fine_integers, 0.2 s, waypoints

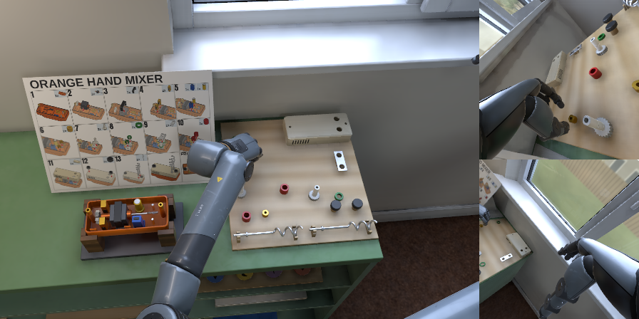R 421 -331 405, 0 0 -100, 100 0 0, 96, tips 17 -13 122, 29 106 123, 6 107 125, -18 107 121. L 631 100 55, 26 -7 -96, -25 96 -13, 15, tips 17 -24 123, 25 -69 124, 6 -44 75, -13 -40 67. Camera 104 381 1011, 48 -24 -84, -41 -91 4
42084,-33092,40479,-22251,-22142,-17,9600,1686,-1274,12192,2906,10600,12348,560,10702,12461,-1797,10681,12108,63076,9977,5547,-3887,28600,-1468,1543,1701,-2428,12339,2549,-6861,12449,560,-4379,7476,-1309,-4007,6686

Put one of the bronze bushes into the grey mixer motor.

42099,-33086,40476,-22251,-22142,-15,9600,1682,-1267,12195,2905,10593,12350,560,10697,12462,-1797,10676,12109,63143,10000,4005,-3894,28594,-1469,1539,1709,-2408,12341,2523,-6884,12453,560,-4379,7534,-1310,-4016,6746
